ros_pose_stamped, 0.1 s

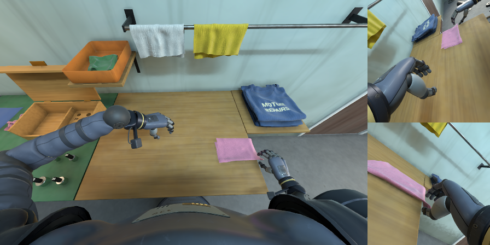R 321 -420 814, 59 6 -81, 81 1 59, 29, tips 15 25 124, 21 69 125, 4 69 125, -13 70 122, -28 71 109. L 407 72 973, 5 -9 -99, -44 89 -10, 44, tips 15 -17 124, 21 -76 125, 4 -76 125, -12 -77 121, -27 -79 109. Base. Head -3 54. Camera 123 -4 1454, 58 -3 -81, -5 -100 0
right_pose: {position: {x: 0.3210, y: -0.4199, z: 0.8142}, orientation: {x: 0.663, y: 0.682, z: 0.235, w: 0.200}}
right_gripper: {position: 0.0294}
right_thumb: {thumb_x: 0.0146, thumb_y: 0.0248, thumb_z: 0.1241}
right_index: {index_x: 0.0210, index_y: 0.0689, index_z: 0.1249}
right_middle: {middle_x: 0.0039, middle_y: 0.0695, middle_z: 0.1251}
right_ring: {ring_x: -0.0128, ring_y: 0.0700, ring_z: 0.1219}
right_little: {little_x: -0.0279, little_y: 0.0713, little_z: 0.1094}
left_pose: {position: {x: 0.4070, y: 0.0717, z: 0.9727}, orientation: {x: -0.227, y: 0.973, z: -0.048, w: 0.014}}
left_gripper: {position: 0.0441}
left_thumb: {thumb_x: 0.0150, thumb_y: -0.0173, thumb_z: 0.1243}
left_index: {index_x: 0.0209, index_y: -0.0764, index_z: 0.1254}
left_middle: {middle_x: 0.0042, middle_y: -0.0764, middle_z: 0.1252}
left_ring: {ring_x: -0.0121, ring_y: -0.0774, ring_z: 0.1214}
left_little: {little_x: -0.0274, little_y: -0.0788, little_z: 0.1092}
base: {forward: 0.0000, left: 0.0000, turn_left: 0.000}
head: {pan: -0.049, tilt: 0.951}

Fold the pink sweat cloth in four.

right_pose: {position: {x: 0.3149, y: -0.4211, z: 0.8141}, orientation: {x: 0.661, y: 0.683, z: 0.236, w: 0.200}}
right_gripper: {position: 0.0324}
right_thumb: {thumb_x: 0.0146, thumb_y: 0.0223, thumb_z: 0.1241}
right_index: {index_x: 0.0210, index_y: 0.0714, index_z: 0.1249}
right_middle: {middle_x: 0.0039, middle_y: 0.0720, middle_z: 0.1251}
right_ring: {ring_x: -0.0128, ring_y: 0.0725, ring_z: 0.1219}
right_little: {little_x: -0.0279, little_y: 0.0743, little_z: 0.1094}
left_gripper: {position: 0.0444}
left_thumb: {thumb_x: 0.0151, thumb_y: -0.0170, thumb_z: 0.1243}
left_index: {index_x: 0.0217, index_y: -0.0762, index_z: 0.1254}
left_middle: {middle_x: 0.0042, middle_y: -0.0763, middle_z: 0.1253}
left_ring: {ring_x: -0.0121, ring_y: -0.0772, ring_z: 0.1214}
left_little: {little_x: -0.0273, little_y: -0.0791, little_z: 0.1092}
base: {forward: -0.0001, left: 0.0000, turn_left: 0.000}
head: {pan: -0.048, tilt: 0.951}
